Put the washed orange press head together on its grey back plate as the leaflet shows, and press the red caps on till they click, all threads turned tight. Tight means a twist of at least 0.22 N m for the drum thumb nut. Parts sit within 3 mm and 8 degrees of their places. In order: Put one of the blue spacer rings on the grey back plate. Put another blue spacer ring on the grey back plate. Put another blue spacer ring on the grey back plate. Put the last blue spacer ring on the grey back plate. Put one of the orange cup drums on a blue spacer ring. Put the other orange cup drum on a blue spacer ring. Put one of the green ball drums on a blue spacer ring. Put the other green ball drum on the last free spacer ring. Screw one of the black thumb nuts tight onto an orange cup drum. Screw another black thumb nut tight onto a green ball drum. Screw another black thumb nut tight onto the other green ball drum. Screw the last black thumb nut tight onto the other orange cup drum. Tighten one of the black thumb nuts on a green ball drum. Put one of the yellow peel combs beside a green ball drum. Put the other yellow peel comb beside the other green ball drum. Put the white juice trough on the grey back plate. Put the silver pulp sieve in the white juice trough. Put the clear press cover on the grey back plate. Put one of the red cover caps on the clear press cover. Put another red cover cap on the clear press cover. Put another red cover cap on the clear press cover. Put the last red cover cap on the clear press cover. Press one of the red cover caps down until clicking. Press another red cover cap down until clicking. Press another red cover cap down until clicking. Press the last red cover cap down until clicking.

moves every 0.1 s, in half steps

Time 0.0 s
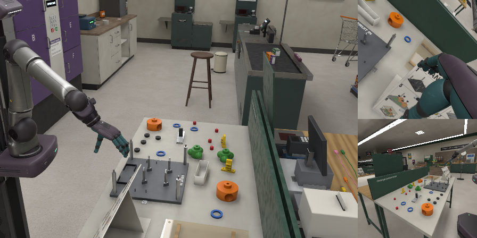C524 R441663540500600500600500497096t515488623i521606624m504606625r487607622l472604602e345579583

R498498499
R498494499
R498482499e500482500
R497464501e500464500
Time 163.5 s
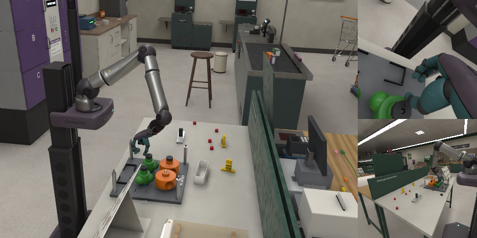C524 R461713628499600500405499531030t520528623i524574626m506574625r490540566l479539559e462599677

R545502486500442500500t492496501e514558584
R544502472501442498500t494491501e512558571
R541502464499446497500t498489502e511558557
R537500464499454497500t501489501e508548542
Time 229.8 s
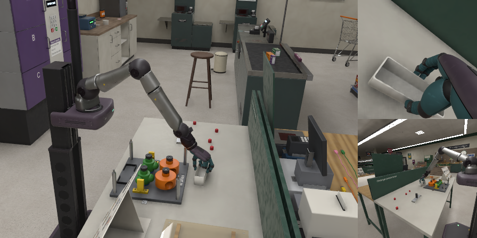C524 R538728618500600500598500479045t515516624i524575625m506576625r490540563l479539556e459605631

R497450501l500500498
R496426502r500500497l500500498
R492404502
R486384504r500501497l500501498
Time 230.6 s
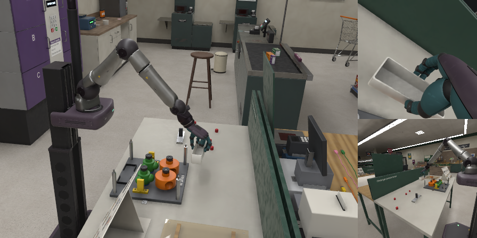C524 R533699620500600500598500480045t515515625i524575625m506575625r490541557l479541552e443582636

R393432533502496501500
R379464539502496501500r500501499
R370494538
R367510532500496500500
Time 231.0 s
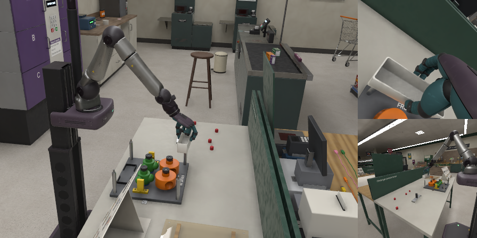C524 R513688626500600500598500482045t515515625i524575625m506575625r490542556l478541551e427571639

R364518521
R362520508499496502500
R361522494
R363522481502496501500
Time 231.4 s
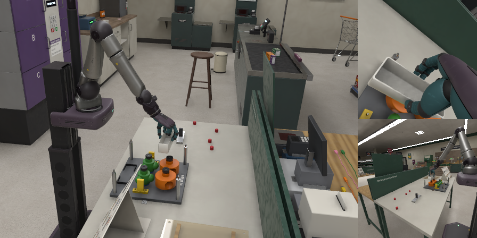C524 R490692629500600499599500484045t515515625i524575625m506575625r490542556l478541551e414566637

R367520467502496501500
R369520455
R372524445500496500500
R377532441
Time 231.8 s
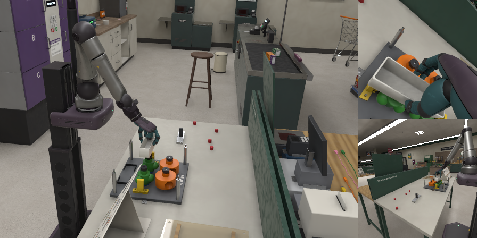C524 R467696623500600500599500486045t515515625i524575625m506575625r490542556l478541551e397567626

R384546441500496500500
R394564444
R416578454
R440588468
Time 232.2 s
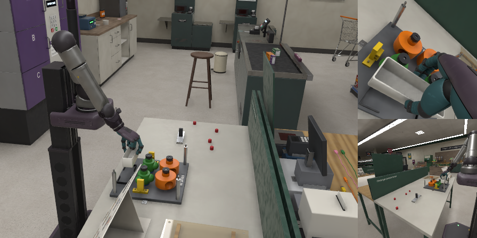C524 R449705613501600500599499488045t515515625i524575625m506575625r490542556l478541551e380576612

R464584482
R483570493
R494548499
R497524501
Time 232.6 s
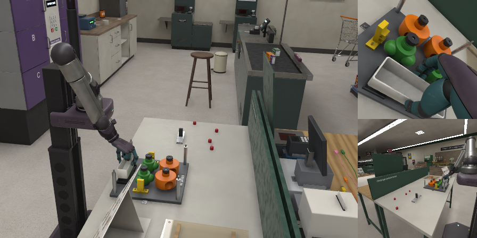C524 R445717611500600500599500488045t515515625i524575625m506575625r490542556l478541551e384585601

hold
hold
hold
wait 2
R501498503
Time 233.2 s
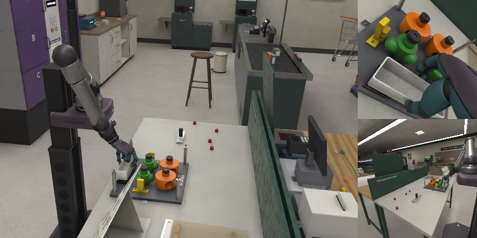C524 R444719611500600500599500488045t515515625i524575625m506575625r490542556l478541551e385586601

hold
hold
hold
R499500502496498491500
R496502502491498483500
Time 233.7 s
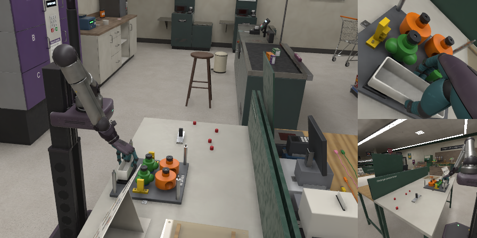C524 R445719611501600499599499488045t515515625i524575625m506575625r490542556l478541551e385586600

R493504505491498479500
R490504506492500482500
R493506505494500487500
R495508504497500494500
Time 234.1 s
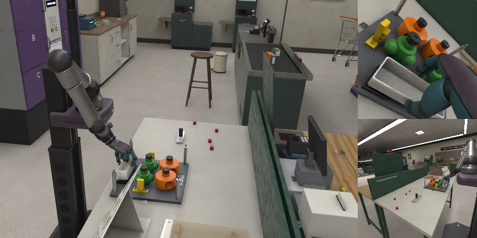C524 R444720611512599494599488489045t515515625i524575625m506575625r490542556l478541551e380591597

R500506504
R500504504
R501504503505500499500
R498506499510500499500
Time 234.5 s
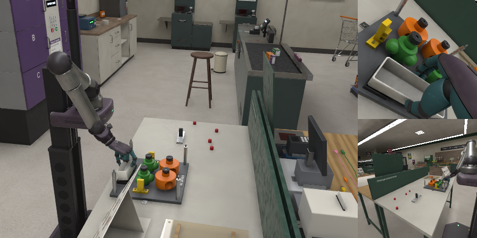C524 R444721612513599495598487489045t515515625i524575625m506575625r490542556l478541551e380593596

R495506497
R494502499504500500500
R498502499500500507500
R504504500501500514500
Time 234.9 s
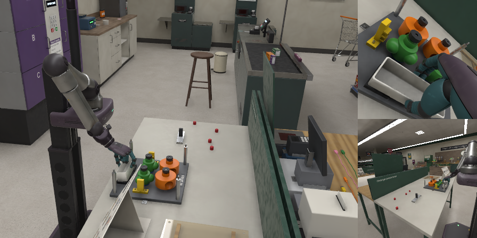C524 R443722611513599498598487488045t515515625i524575625m506575625r490542556l478541551e377594595

R510510499501500522500
R514512499503500523500
R510512499502500517500
R506508501
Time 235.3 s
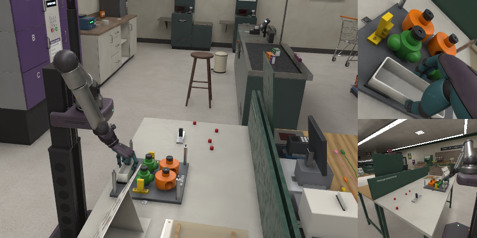C524 R445724611501600500599499488045t515515625i524575625m506575625r490542556l478541551e388591597

hold
R500500500
hold
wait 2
R499500502500498500500t501514498i499493499m500493499
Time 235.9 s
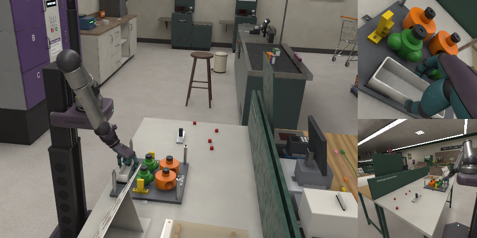C524 R445725611499600500599501488045t515515625i524575625m506575625r490542556l478541551e390590597

R499498502t500505500i500498500m500498500
Rt500499500i500501500m500501500
R499496502500500500500t500497500i500503500m500503500
R499480502t500495500i500505500m500505500
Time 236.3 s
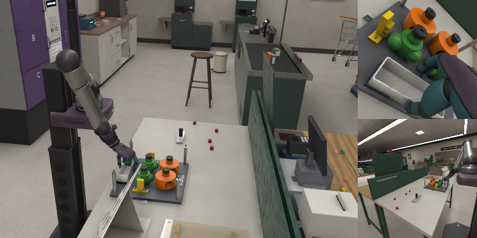C524 R445724611499600500599501489049t515513625i524577625m506577626r490542556l478541551e389590597

R501460505t500494500i500508500m500508500r500500503l500499502
R507434516t500497500i500506500m500506500r500499504l500498505
R517420531i500503500m500503500r500500505l500499504
R532418557t500501500r500499504
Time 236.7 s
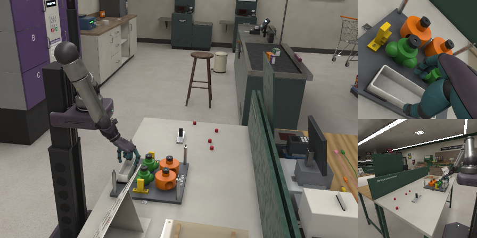C524 R446715613499600500599501489060t515509625i524584626m506584626r490542560l478540555e387582604

R545426583r500500503l500500502
R559444603
R564462613r500500502
R567478617r500500502l501500502
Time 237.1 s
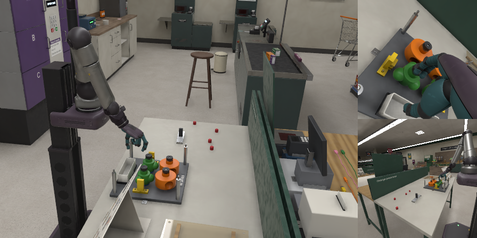C524 R455705628499600500599501489059t515509625i524584626m506584626r490541563l478540557e399570620

R566488618
R566496618r500499501e605492579
R565504620r500499501e600502576
R566508618500492500500l500499501
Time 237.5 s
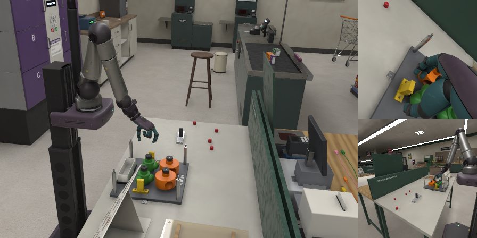C524 R467704648499600500599501489059t515509625i524584626m506584626r490541565l479540559e417568634

R566510618500480500500
R566512618501454498500
R566512618501432498500
R566512618501416498500
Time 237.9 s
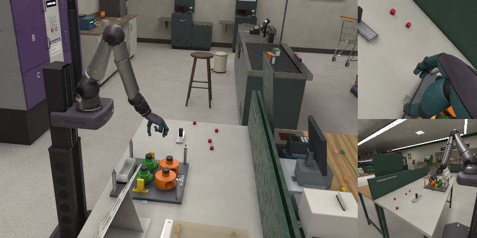C524 R479706668499600499599501510059t515509625i524584626m506584626r490540566l478539560e430571641

R567512617501408498500
R564512617501406498500
R565512616503406499500
R566512614503406499500
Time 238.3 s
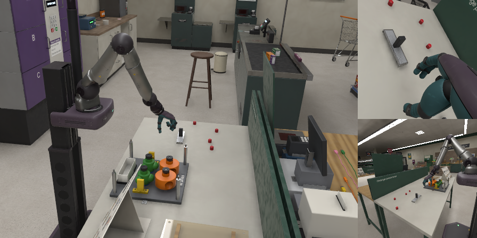C524 R491708689500600499580501560059t515509625i524584626m506584626r490540566l478539560e440580636

R567512612501406498500
R567514612501406498500e587620469
R565516611501408498500
R562518605502420501500
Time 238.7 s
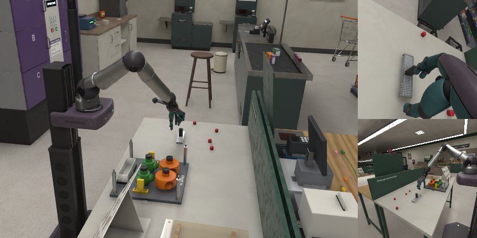C524 R502711708500600499536501593059t515509625i524584626m506584626r490540566l478539560e455599631

R553520593502438501500
R539526569501462498500
R524530546501480498500
R512524523
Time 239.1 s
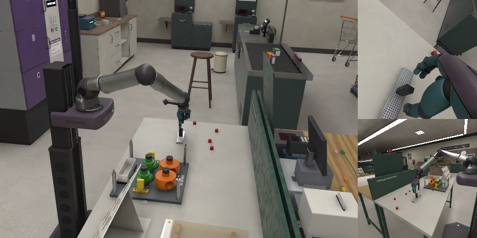C524 R511715722500600500508500600059t515509625i524584626m506584626r490540566l478539560e465614637

hold
hold
hold
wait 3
R496498495
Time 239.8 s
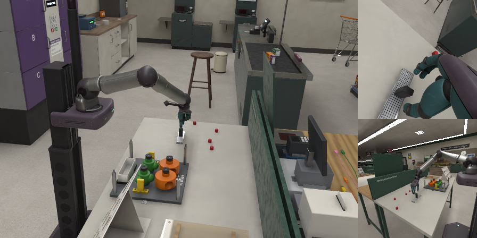C524 R511717723500600500507500600059t515509625i524584626m506584626r490540566l478539560e466616638

hold
hold
hold
hold
R498512499t500504500i500495500m500495500
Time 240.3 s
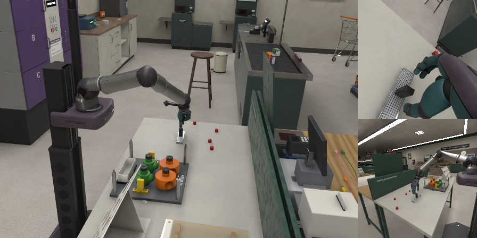C524 R511717723500600500507500600059t515509625i524584626m506584626r490540566l478539560e466616638

R498526499
R498540499i500495500m500495500
R498542499t500504500i500495500m500494500
R497540498t500504500i500495500m500494500
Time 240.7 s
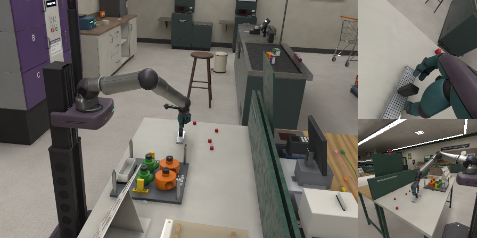C524 R511723723500600500507500600049t515514625i524578626m506578626r490540566l478539560e468620638

R497530498t500504500i500495500m500494500
R497520498t500504500i500494500m500494500
R498510499t500505500i500494500m500494500
Rt500505500i500494500m500494500
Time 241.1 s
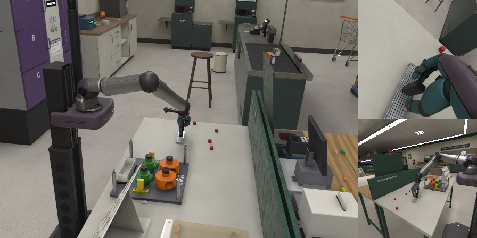C524 R511727723500600500507500600036t515519625i524571626m506570626r490540566l478539560e469623638

Rt500505500i500494500m500494500
Rt500505500i500494500m500494500
Rt500506500i500494500m500494500
Rt500506500i500494500m500494500
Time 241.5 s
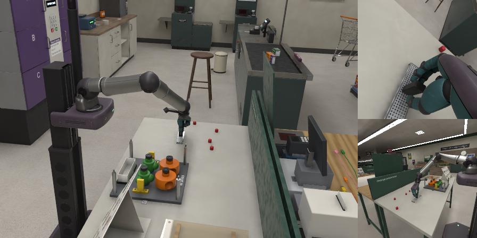C524 R511727723500600500507500600023t515525625i524563626m506562626r490540566l478539560e469623639

Rt500506500i500494500m500494500
Rt500506500i500494500m500494500
Rt500506500i500494500m500494500
R499498497500502500500t500501499i500494499m500499499
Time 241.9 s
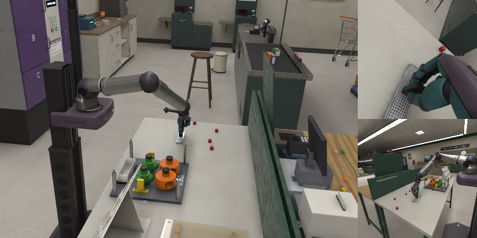C524 R511727723500600500507500600011t515530625i524557626m506556626r490540566l478539560e469623639

Rt500507498i499497499m500497498
Rt501515495i498494497m499493496r500500498l501501498
Rt502523492i498492496m499490495r500500497
Rt502524492i498490496m499489495l501500497
